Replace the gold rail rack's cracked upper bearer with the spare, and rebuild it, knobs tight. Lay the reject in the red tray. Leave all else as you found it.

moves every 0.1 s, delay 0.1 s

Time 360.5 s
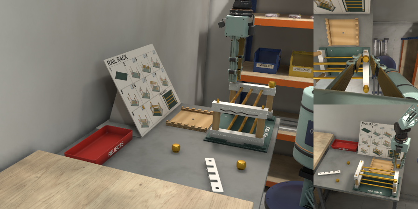C518 R584583603500600500564500577036e660410620

R500500500500543500500
R500500500500542500500
R500500500500541500500
R500499500500542500500
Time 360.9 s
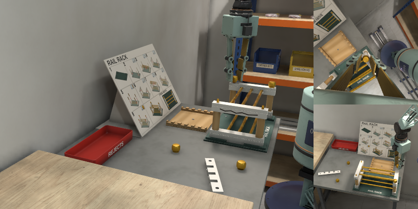C518 R584583603500600500597500525036e660410620

R500499500500542500500
R500500500500542500500
R500501500500542500500
R500500500500542500500
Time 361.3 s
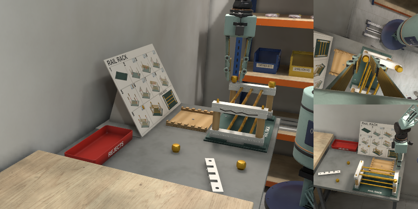C518 R584583603500600500596500471036e661410620

R500500500500542500500
R500500500500541500500
R500500500500542500500
R500500500500542500500
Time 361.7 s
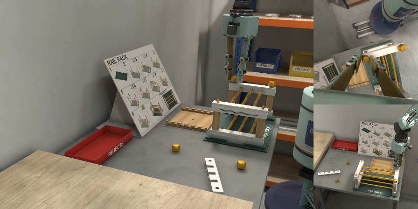C518 R584583603500600500555500417036e661410620

R500500500500542500500
R500500500500541500500
R500500500500542500500
R500500500500542500500
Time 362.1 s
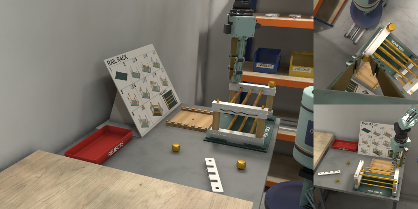C518 R584583603500600500497500400036e661410620

R500500500500542500500
R500500500500542500500
R500500500500542500500
R500500500500542500500
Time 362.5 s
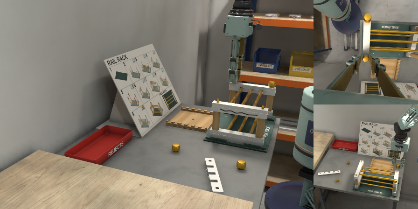C518 R584583603500600501440500420036e660410620

R500500500500541500500
R500500500500541500500
R500500500500542500500
R500500500500542500500
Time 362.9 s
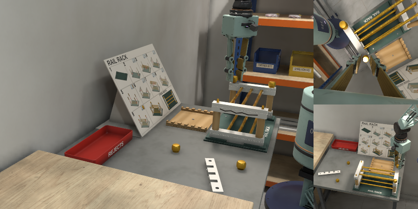C518 R584583603500600501407500462036e660410620

R500500500500542500500
R500500500500542501500
R500500500500542501500
R500500500500542500500
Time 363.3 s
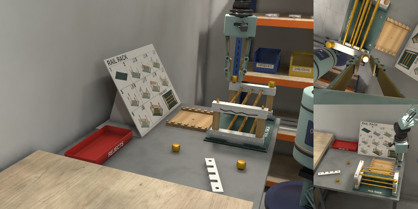C518 R584583603500600500405500531036e661410620

R500500500500542500500
R500500500500537500479
R500500500500522500500
R500500500500508500500
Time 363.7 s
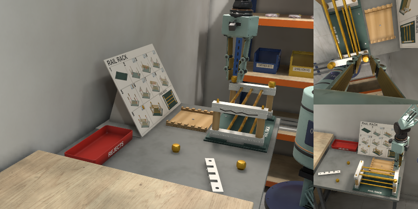C518 R584583603500600500431500573035e660410620

hold
hold
hold
hold
R500500500500482500500
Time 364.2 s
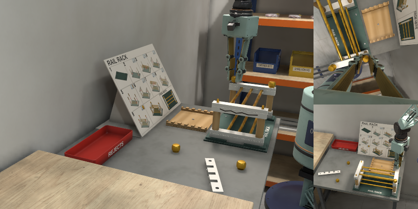C518 R584583603500600500432500573026e660410620

R500500500500465500500
R500500500500458500500
R500500500500458500500
R500500500500458500500
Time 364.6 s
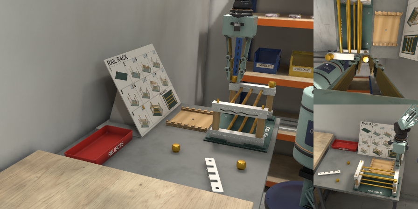C518 R584583603500600500406500534026e660410620

R500500500500458500500
R500500500500458500500
R500500500500458500500
R500500500500458500500
